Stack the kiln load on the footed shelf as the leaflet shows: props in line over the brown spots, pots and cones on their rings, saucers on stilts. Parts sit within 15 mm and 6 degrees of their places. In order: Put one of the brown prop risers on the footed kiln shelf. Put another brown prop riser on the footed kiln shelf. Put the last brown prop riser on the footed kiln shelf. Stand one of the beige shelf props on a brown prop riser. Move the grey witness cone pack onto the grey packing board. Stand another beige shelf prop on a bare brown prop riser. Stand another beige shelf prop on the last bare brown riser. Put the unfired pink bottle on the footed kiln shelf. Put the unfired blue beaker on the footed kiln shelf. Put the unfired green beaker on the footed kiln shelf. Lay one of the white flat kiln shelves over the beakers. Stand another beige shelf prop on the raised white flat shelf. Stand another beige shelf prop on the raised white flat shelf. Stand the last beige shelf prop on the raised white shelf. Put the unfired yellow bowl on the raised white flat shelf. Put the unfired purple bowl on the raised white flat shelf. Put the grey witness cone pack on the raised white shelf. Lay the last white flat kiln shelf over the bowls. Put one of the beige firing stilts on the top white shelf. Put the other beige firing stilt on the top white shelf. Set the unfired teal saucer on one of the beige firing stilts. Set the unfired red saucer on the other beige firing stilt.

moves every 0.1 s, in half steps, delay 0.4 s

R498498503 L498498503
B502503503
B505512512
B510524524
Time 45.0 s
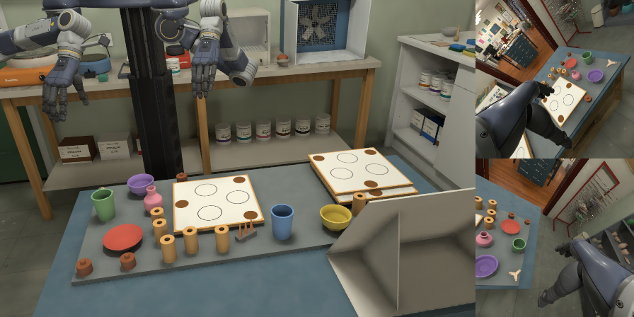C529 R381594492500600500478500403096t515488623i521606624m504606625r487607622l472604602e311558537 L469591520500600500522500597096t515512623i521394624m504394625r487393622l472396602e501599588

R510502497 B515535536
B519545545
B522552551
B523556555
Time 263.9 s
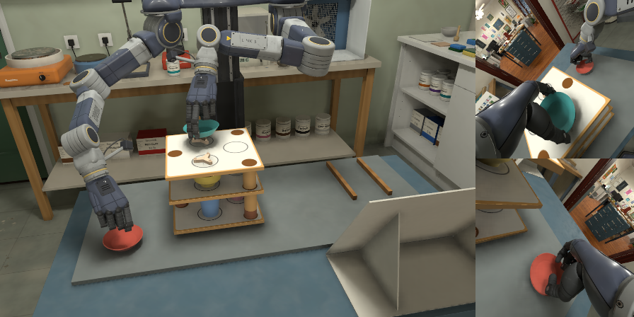C529 R421651432500600501564501423014t517526607i517568608m506544574r490540566l479539559e383589524 L469606482500600500517500599089t515505624i524401626m506401625r490457556l478458551e551567509

hold
hold
hold
Rt500499501i500501502m500500501
Rt501494509i499509511m499501512
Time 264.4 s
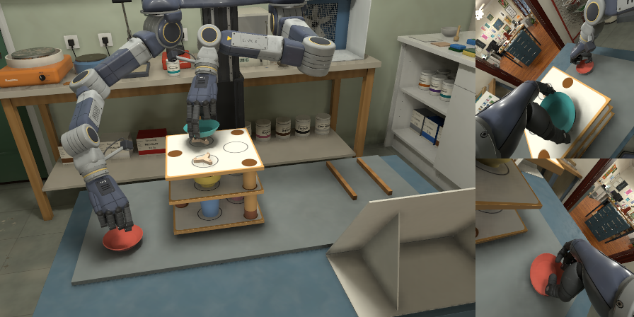C529 R421651432500600501564501423014t517526607i517568608m506544574r490540566l479539559e383589524 L469606483500600500517500599089t515505624i523401626m506401625r490457556l478458551e552567509

Rt500481517i501523517m499510532
Rt500471515i503532513m499538546
Rt500470507i505524505m500559536
Rt499480500i504510500m501551517
Rt498491499i504504499m501527502
Rt498497499m501509499
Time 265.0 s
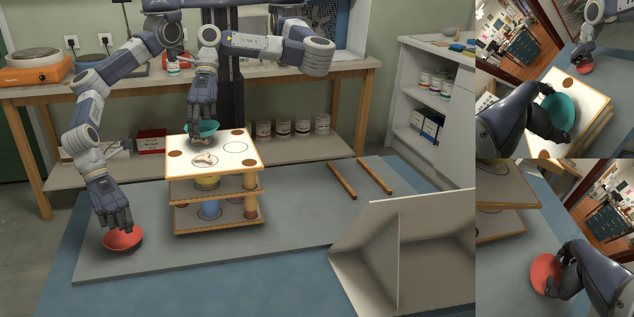C529 R421651432500600501564501423028t518519617i516579620m505544589r490540566l479539559e383589524 L469606483500600500517500599089t515505624i523401626m506401625r490457556l478458551e552567509

hold
hold
R503504502i500501500 L502502501
R503510502497500500500 L502506501
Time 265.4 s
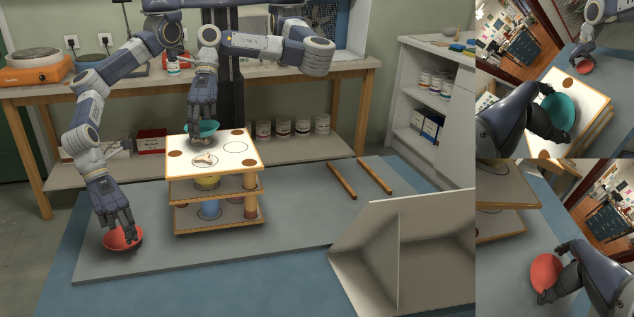C529 R421651432500600501564501423096t516489623i522603625m506604626r490540566l479539559e383589524 L469606483500600500517500599089t515505624i523401626m506401625r490457556l478458551e552567509

R502518501 L502510501
R502524501 L500512500
R502522501 L502512501
R502514501 L500508503
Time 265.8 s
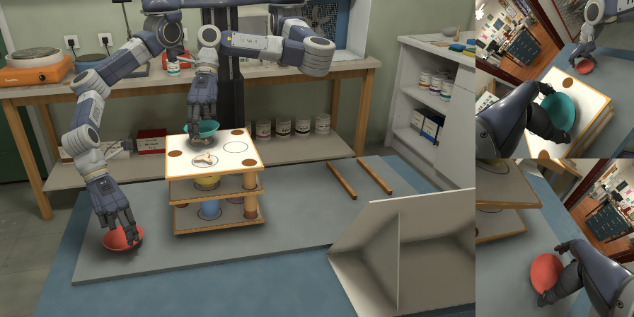C529 R421652432500600501564500423096t515488623i524605625m506606625r490540566l479539559e383589524 L469606482500600500517500599089t515505624i523401626m506401625r490457556l478458551e552567509

R503506502
hold
hold
hold
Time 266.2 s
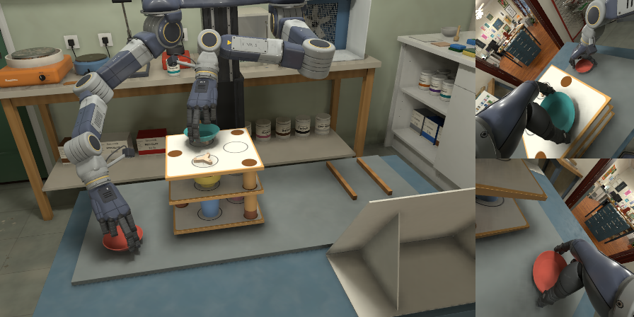C529 R421657431500600500564500423096t515488623i523604625m506606625r490540566l479539559e385591524 L469609482500600500517500599089t515505624i523401626m506401625r490457556l478458551e552569509

hold
R500500503t500509501i500495500m500494500 Lt500491501i500505501m501504500
R500502503i500488500m500487500 L503500502t500497500i500501500m500501500
Rt500508501i500490500m500487500 Lt500501500i500499500m500499500
Ri500502499m500501500 Lt500502500i499499500m500498500
Rt500512503i500504501m500502501r500500498l500500499 Lt500503500i499497500m500497500
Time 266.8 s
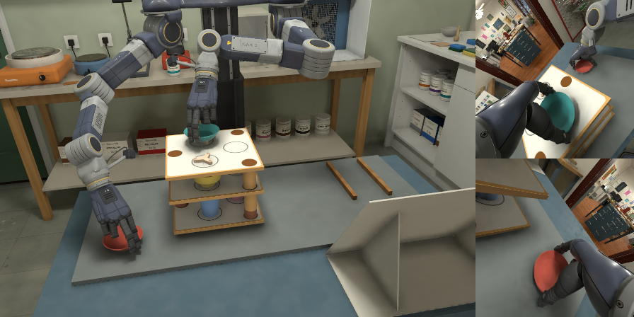C529 R421657431500600500564500423096t515488623i523604625m506606625r490540566l479539559e385592524 L469609482500600500517500599089t515505624i523401626m506401625r490457556l478458551e552569509

Rt500517503i499499502m500500501r500500497l501500497 L502496504t500504499i500499500m500495500
Rt500514502i499493502m500494500 L502492504t500504499i500496499m500495500r500501502l500501501e501488498
Rt500512501i499490502m500492500r500500497l501501497 L503484502r500502506l501502505
Rr500500497 L512476501r500502504l500501504
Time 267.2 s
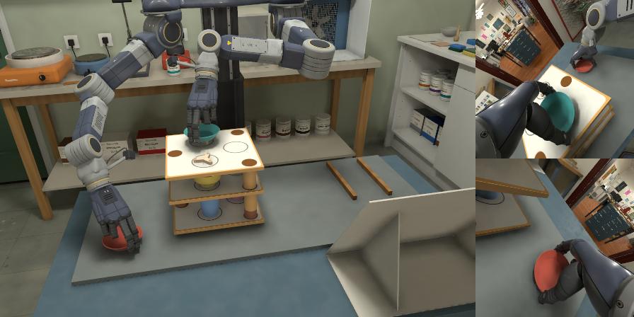C529 R421658431500600500564500423092t515493624i524600625m506600625r490540566l479539559e385592524 L469609482500600500517500599094t515508624i523399625m506399625r490457556l478458551e552569509

Ri499492502l500500498 L523472502i501499500r500502506l501501506
Rt500513502r500500497l500500498 L540472500r500501505
L557476500l501501504
R502494501m501495501r500501497l500501498 L577488500l500500502e570500520
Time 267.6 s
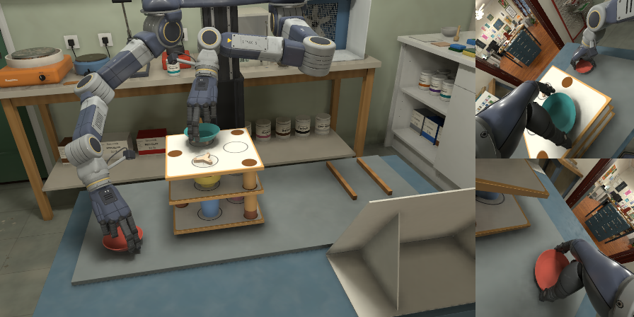C529 R421658431500600500564500423090t515496625i524601626m506600625r491540562l479540556e385592524 L469607482500600500517500599096t515512623i523395624m506394625r490459559l478460554e552567509

R503488502 L591500498r500500501l500500501e587504530
R506474505 L601512498
R508462506r499501499l500501499 L603520499
R516444509 L601522498e589522561
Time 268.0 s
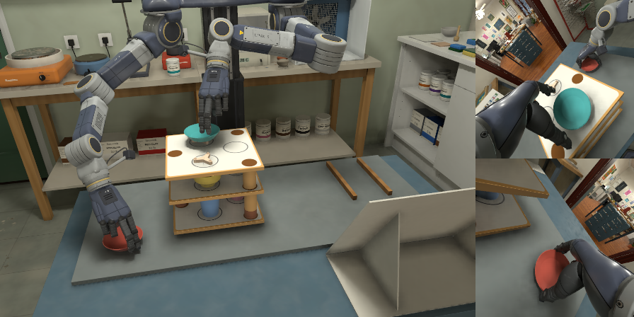C529 R421658431500600500564500423090t515496625i524601626m506600625r491540559l479540554e385592524 L479601482500600500517500599096t515512623i524395624m506394625r490460565l479461559e560566510

R522428511 L596522499e579516564
R528414513t501513502r500501499l500501499e479458494 L582518501
R535406514e482452491 L564514501
R538402516e486450489 L546510499
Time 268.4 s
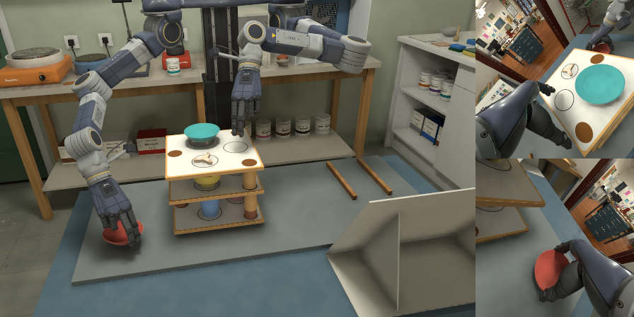C529 R422652432500600500564500423090t515495625i524601626m506600626r490541557l479541552e384590524 L501605481500600500517500599096t515512623i524395624m506394625r490460566l479461559e580569520

R541400518e488452489 L529506502
R543402520e493450482 L513502502
R546406522e498450479 L504500501
R556422525500498500500e503458480
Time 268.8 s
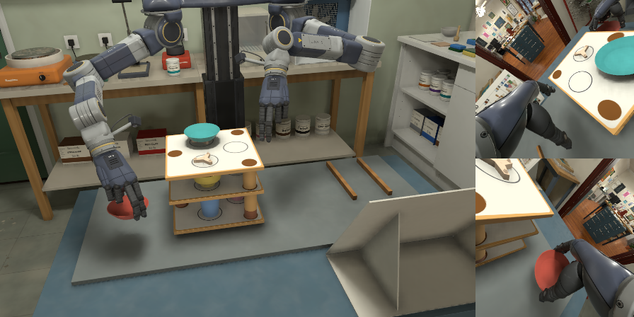C529 R429633434500600499564500423090t515495625i524601626m506600626r490542556l478542551e379582524 L517608481500600500517500599096t515512623i524395624m506394625r490460566l479461559e594572533

R568438529e511468476
R579458534e515472474
R588474539e521478468
R593490539e525486466
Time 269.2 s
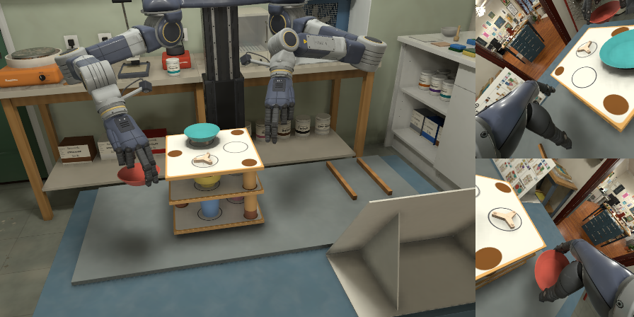C529 R439612439500600499564500423090t515495625i524601626m506600626r490542556l478542551e377571522 L520609480500600500517500599096t515512623i524395624m506394625r490460566l479461559e597573536

R590502540e533492462 L500498503
R578504533e530494467
R562504527
R543504520
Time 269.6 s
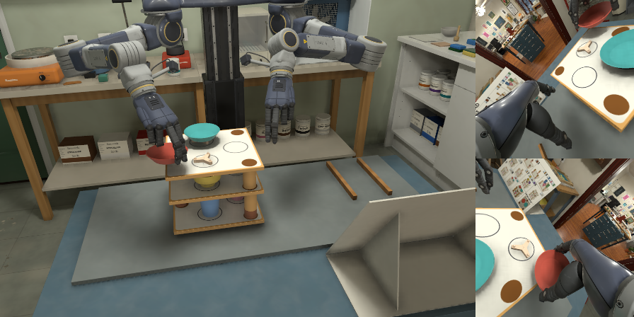C529 R456604446500600499564500423090t515495625i524601626m506600626r490542556l478542551e379564517 L520609480500600500517500599096t515512623i524395624m506394625r490460566l479461559e597573536

R526502515t502513501i498492502r500501499
R511500508
hold
R500498503
